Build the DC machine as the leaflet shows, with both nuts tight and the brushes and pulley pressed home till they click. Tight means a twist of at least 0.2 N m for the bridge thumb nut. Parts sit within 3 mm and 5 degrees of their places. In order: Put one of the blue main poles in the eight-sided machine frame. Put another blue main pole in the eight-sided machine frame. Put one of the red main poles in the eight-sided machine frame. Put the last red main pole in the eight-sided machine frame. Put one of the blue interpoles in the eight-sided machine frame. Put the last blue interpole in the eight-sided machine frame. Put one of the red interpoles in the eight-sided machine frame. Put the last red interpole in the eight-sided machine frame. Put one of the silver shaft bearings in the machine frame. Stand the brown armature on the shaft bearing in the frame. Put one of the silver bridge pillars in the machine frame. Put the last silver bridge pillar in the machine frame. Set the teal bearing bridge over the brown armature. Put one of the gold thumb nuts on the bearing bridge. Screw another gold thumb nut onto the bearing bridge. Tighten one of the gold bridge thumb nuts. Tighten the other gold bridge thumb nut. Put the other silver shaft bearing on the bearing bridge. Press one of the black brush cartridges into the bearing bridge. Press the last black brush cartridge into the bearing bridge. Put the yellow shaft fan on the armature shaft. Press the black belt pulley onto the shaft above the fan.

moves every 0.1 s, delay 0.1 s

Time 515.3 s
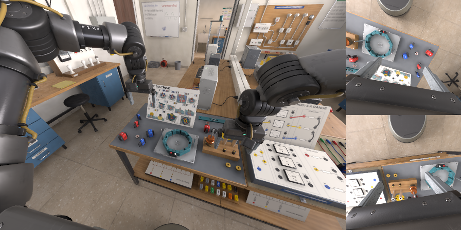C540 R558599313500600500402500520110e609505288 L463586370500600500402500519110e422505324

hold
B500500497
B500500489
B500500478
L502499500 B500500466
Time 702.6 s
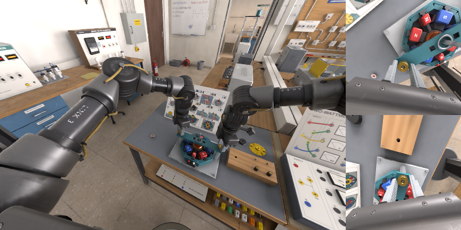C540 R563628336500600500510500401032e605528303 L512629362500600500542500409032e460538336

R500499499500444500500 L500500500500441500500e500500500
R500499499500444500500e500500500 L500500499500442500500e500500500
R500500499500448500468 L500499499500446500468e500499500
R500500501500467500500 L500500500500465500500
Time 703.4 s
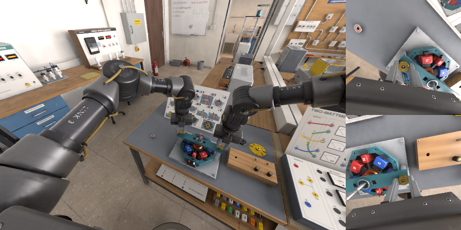C540 R563628336500600500584500445026e604527302 L512629362500600500598500480027e461537336

R501500499500556500500 L501500500500559500500
R501500499500557500500e505509501 L501500500500559500500
R501500499500556500500 L501500500500558500500
R501500499500556500500 L501500500500558500500e504493497
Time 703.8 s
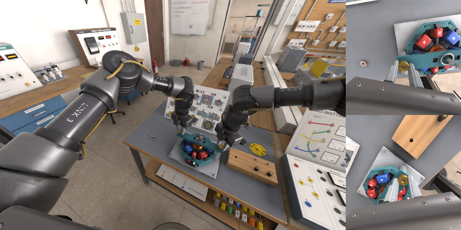C540 R563628336500600500530500405026e606530303 L512629362500600500560500420026e462533334

R501500499500557500500 L501500500500559500500e500498499
R501500499500557500500 L501500500500559500500
R501500498500556500500e504508500 L501500500500558500500e500498499
R501500498500556500500 L501500500500558499500e498502501
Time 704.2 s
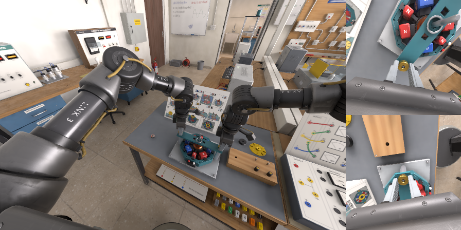C540 R563628336500600500445500417026e608535303 L512629362500600500471500404026e464530333

R501500498500556500500e502505500 L501500500500558499500e499500500
R501500498500556500500e499499500 L501500500500558499500
R501500498500552500500 L501499500501554500500
R501500498499535500500 L501499500501536500500
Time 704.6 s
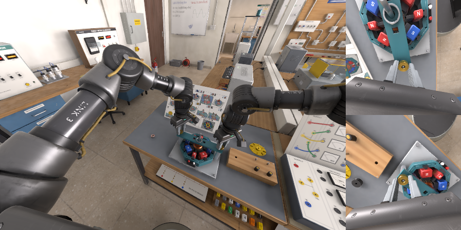C540 R563628336500600501402500480026e609535303 L512629362500600499411500455026e465528332

hold
hold
L501499500500500500500
hold
hold
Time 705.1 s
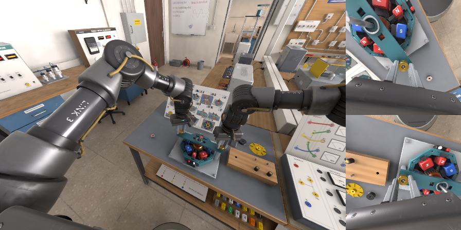C540 R563628336500600500400500501026e609536303 L512629362500600500403500476026e466527331

hold
R500500498500497500510 L501499500500496500510
R500500498500478500506e499493499 L501499500500479500506
R500500498499457500500 L501499500500460500500
R500499498499446500500 L501499500500449500500
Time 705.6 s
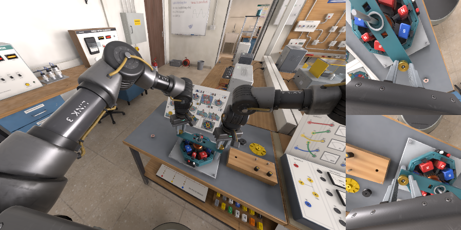C540 R563628335500600500404500473032e608534303 L512629362500600500412500452026e464528332

R500499500500443500500e495491500 L501499500500446500500
R501500500500443500500 L501499500500446500500
R500500499500444500500e494489500 L501499500500446500500
R500499499500444500500 L500500500500446500500
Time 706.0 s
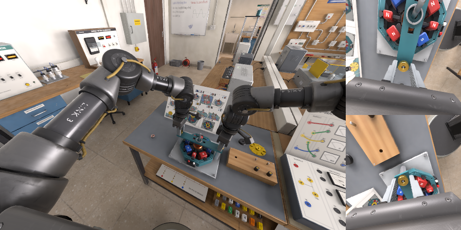C540 R563628335500600500445500417032e607532303 L512629362500600500461500408032e462532334

R500499500500444500500 L500501499500447500500
R500500500500444500500e494490499 L499501500500448500500
R500500500500443500500 L499500500500447500500
R500500500500443499500 L500500500500447500500e500505501
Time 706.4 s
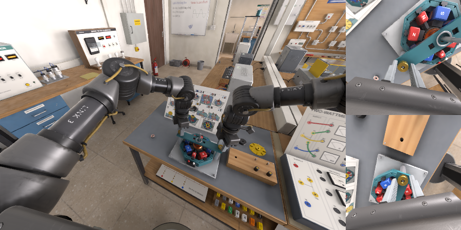C540 R563628335500600500521500402032e605528302 L512629362500600500534500406032e460538336

R500499500500443499500e497496500 L500499500500447500500
R500499499500444500500 L500499499500448500500e501500500
R501500499500444500500 L500500499500448500500e501500500
R500500500500444500500e502502500 L500500500500448500500e502500500
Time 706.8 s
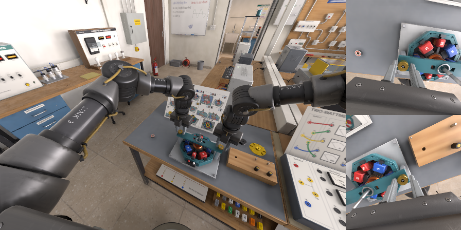C540 R563628335500600500585500447032e603525302 L512629362500600500589500454032e459540336

R499500500500447500500 L500500500499447500500e500500500
R500500500500466500500 L500500500499447500500e501501500
R500500500500486500468 L500500500500450500468e501501500
R500500500 L500500499500468500500
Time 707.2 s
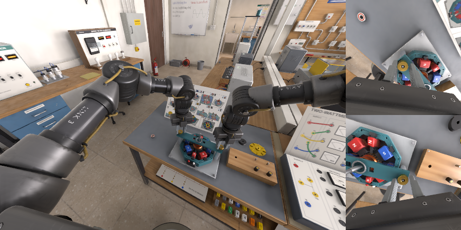C540 R563628335500600500600500504032e603525302 L512629362501600500596500526032e460540336

R500499500500504500500 L499499500500491500500
R500499500500522500500 L500500500500521500500
R500499500500542500500 L500500500500544500500
R501499500500554500500 L501500499500556500500
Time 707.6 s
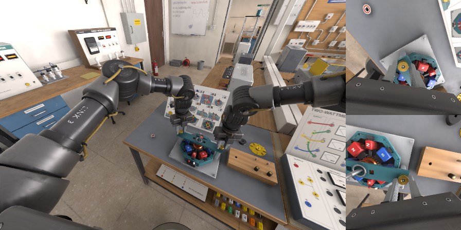C540 R563628335500600500599500486026e603525302 L512629362500600500597500525032e460539336

R501499500500556500500 L500499500501558500500e506483495
R501499500501556500500 L501499500501558499500
R501499500501556500500 L501499500500558499500
R502499500500556500500e504507500 L501499500500558500500
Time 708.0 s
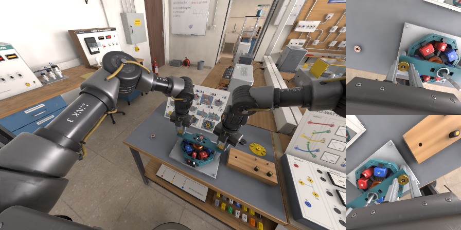C540 R563628335500600500551500414026e607531303 L512629362500600499578500438027e463532334

R502499500500556500500 L501499500501558500500e504492497
R502499499500556500500 L501499500501559499500e500498500
R502499499500556500500 L501499500500558499500e498501501
R502499498500557500500 L501499500500559500500e500499499
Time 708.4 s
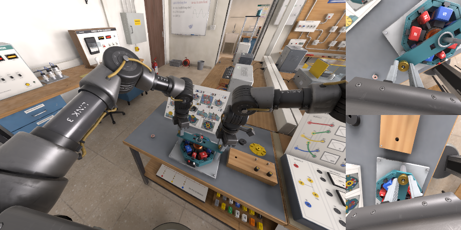C540 R563629336500600500486500401026e608534303 L512629361500600500518500402027e464531333

R502499498500558500500e501503500 L501499500500559500500e500498499
R500499498499557500500e499498500 L501498500500558500500e500500500
R499499499500552500500 L501498500500554499500
R500500499500535500500 L501498500500536499500
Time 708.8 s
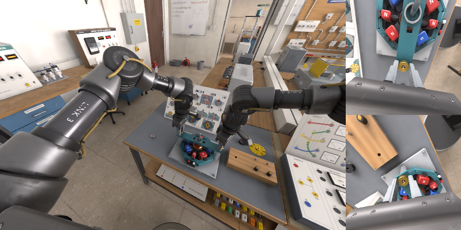C540 R563628335500600500419500441028e608535303 L512629362500600500440500420027e464530333

R500500499500514500500 L500499501500515500500
hold
hold
hold
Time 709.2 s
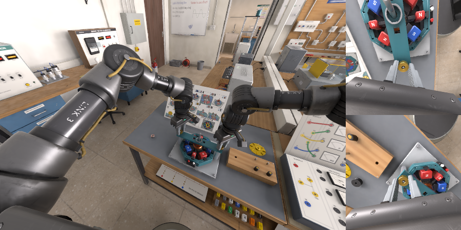C540 R563628335500600500409500459026e609536303 L512629362500600499424500435027e464529333

hold
R500500500500510500500 L501499501501510500500
R500500500500519500500 L501499501501518500500
R500500500500516500500 L500499501501515500500
R500500500500508501500
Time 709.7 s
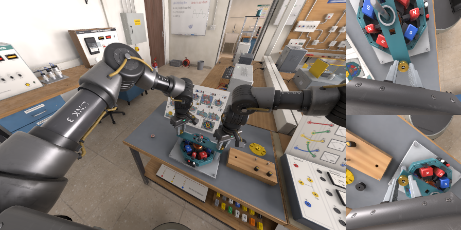C540 R563628335501600500404501473027e609537303 L512629362500600500415500448027e465528332

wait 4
R500500501
R500501501
hold
hold
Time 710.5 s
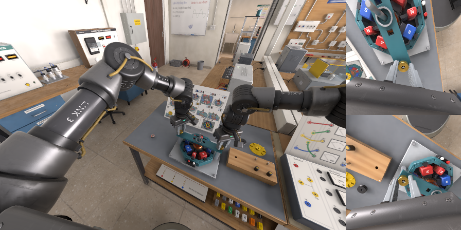C540 R563628336500600500403500476027e609537303 L512629362500600500414500450026e465528332

hold
L501499501500498500510
L501499501500482500506
L501499501500463500500
L499500500500453500500
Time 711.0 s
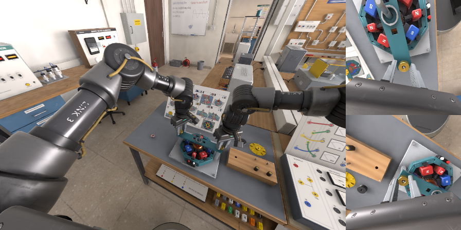C540 R563628336500600500403500476027e609537303 L512629362500600500423500436032e465529333

L500500500500452500500
L500500500500452500500
L500500500500451500500
L499501500500452500500
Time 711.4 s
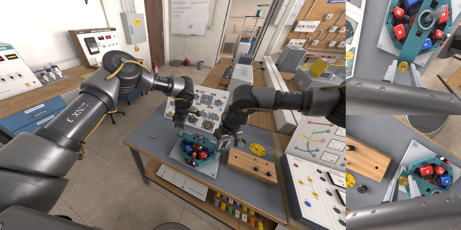C540 R563628336500600500403500477027e609537303 L512629362500600500481500402032e462533335

L500501500500455500468
L500501500500470500500
L500500500500492500500
L500500499500520500500
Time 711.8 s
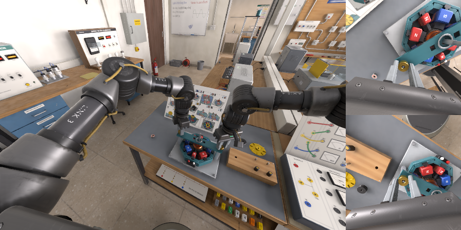C540 R563628335500600500403500477027e609537303 L512629362500600500532500405027e460537336

L500500499500542500500
L501500500500554500500
L501500500500556500500
L501500500500557500500
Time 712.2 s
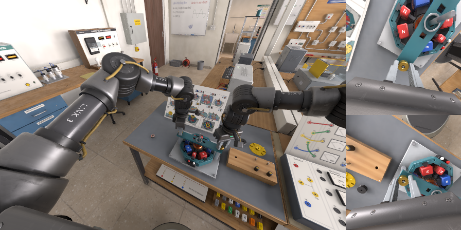C540 R563628336500600500403500477027e609537303 L512629362500600500467500406028e462533335

L500500500500554500500
L500500500500535500500
hold
hold
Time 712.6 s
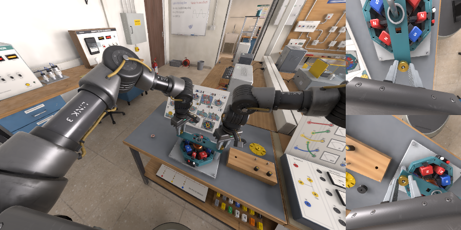C540 R563628336500600500403500477027e609537303 L512629362500600500425500434027e464530333

hold
L500500501500511500500
L500499501500520500500
L500499501500517500500
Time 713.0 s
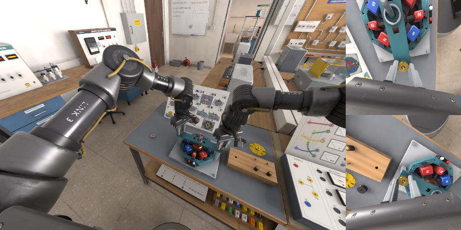C540 R563628336500600500403500477027e609537303 L512629362500600500419500441027e464530333

hold
hold
hold
R500501501500500500510 L501500501500500500510
L501500501500500500509
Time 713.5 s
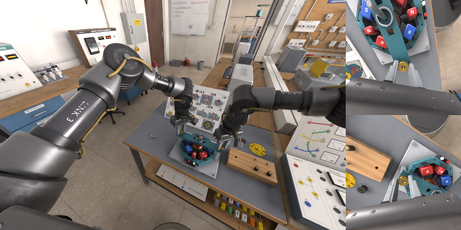C540 R563628336500600500403500477027e609537303 L512629362500600500414500449027e464529333

L500500500
hold
hold
hold
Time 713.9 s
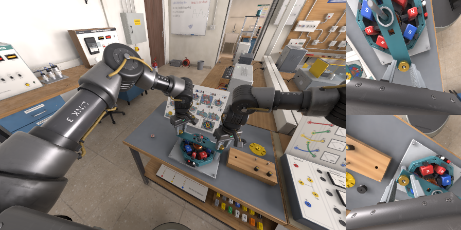C540 R563629336500600500403500477037e609537303 L512629362500600499414500449036e464529332

hold
hold
R500492500e497490499 L500492500
R500483500e497478496 L500484500
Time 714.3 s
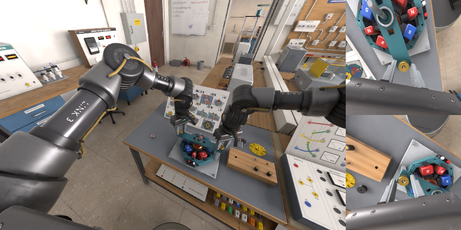C540 R563628336500600500403500477037e609537303 L512629362500600499414500449036e464529332

R503475499500498500500e498471493 L498476500501499500500
R507473496500494500500 L495474500500498500500
R515482492500489500500 L490482503500496500500
R524495489500485500497 L484495506500493500506
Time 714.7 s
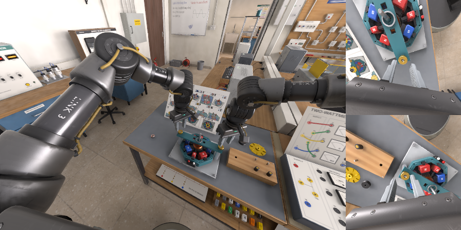C540 R565619335500600500404500471037e609528301 L511620362500600500415500448036e463523331

R535508485500481500500 L475510509500491500500
R542514483500478499500 L467519512500489500500
R545519480500476499500e534507477 L461525513500488500500
R544520479500475500500e533508476 L459527514500488500500e466525512
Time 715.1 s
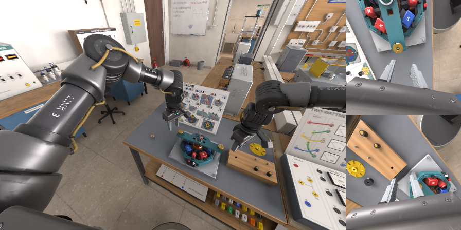C540 R579622328500600500416500446034e620528293 L500624366500600500423500437042e454524333

R545521479500475500500 L457529514500487500500e465529512
R545522480500476500500 L458529515500487500500e468527509
R542523481500479500500 L457529515500488500500e468528507
R536523484500482500500e525523477 L458529514500488500500e470529506
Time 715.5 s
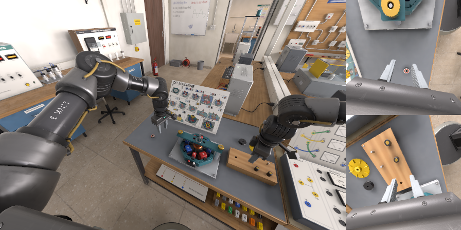C540 R598631320500600500439500421034e634532282 L483636372501600500435500424042e441534338

R524522489500487499500e517524486 L462529512500490500500
R513518494500491499500 L468528511500491500500
R504510498 L479524507500494500500
R501504500500498500500 L489519504500496500500
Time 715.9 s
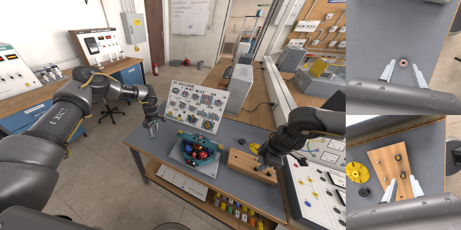C540 R606639316500600500454500411034e641540276 L468647377501600499447500415042e431545339

L497510501
L500503500
hold
hold
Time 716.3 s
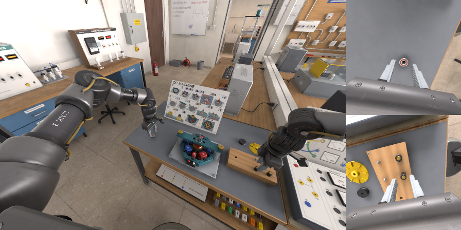C540 R606640316500600500455500411034e641541276 L467651377501600499448500414042e430548340

hold
hold
L499506500
L499512500501499501500
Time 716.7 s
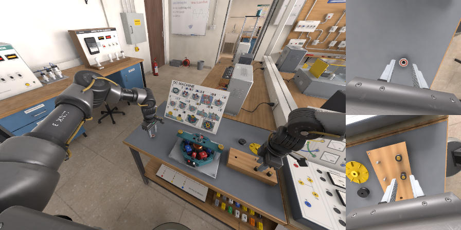C540 R606640316500600500454500411034e641541276 L467651377501600499448500414042e430548340

L499515499
L499513500
L499508500
hold
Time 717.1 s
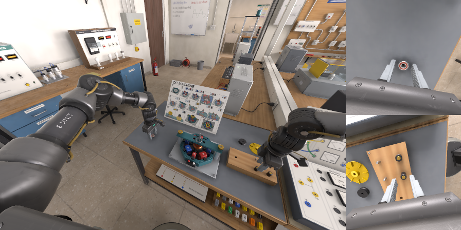C540 R606640316500600500454500411034e641541276 L466657377500600500449500414042e431552340

L500500500
L500500500500500500460
L499500500500500500460
L500500500500500500460
L500500500500500500464
hold
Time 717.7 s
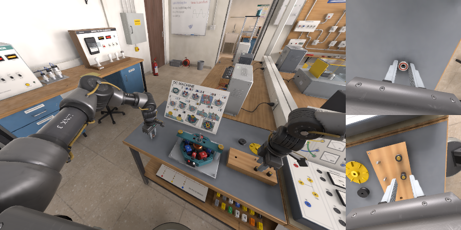C540 R606640316500600500454500411034e641541276 L466657377500600500449500414025e431553340

hold
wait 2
L500492500
L501483499
L506472497
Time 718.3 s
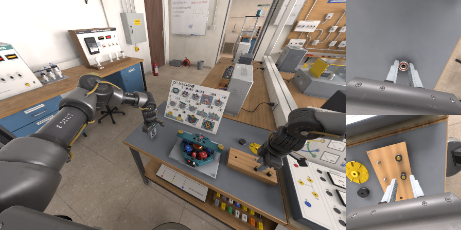C540 R606640316500600500454500411034e641541276 L467654377500600500449500414025e430550340

L513465494
L524463491
L533465487
L538467484
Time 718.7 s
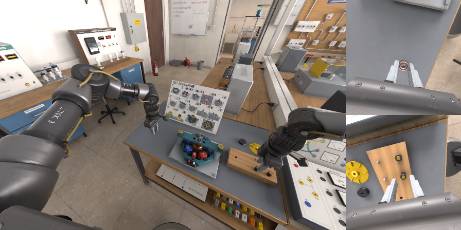C540 R607640316500600500454500411034e642541276 L473642375500600500449500414025e431543339

L539468484
L539469484
L538469484
L539469484
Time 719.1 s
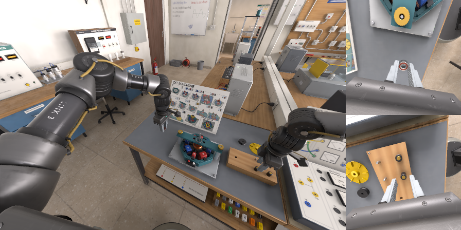C540 R606640316500600500454500411034e641541276 L489629368500600500449500414025e440535338

L540470484
L542474483
L544478482
L545482482
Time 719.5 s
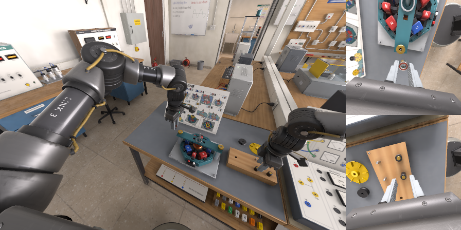C540 R606640316500600500454500411034e641541276 L506617361500600500449500414025e452528335

L546485482
L547487481
L546488481
L541491483
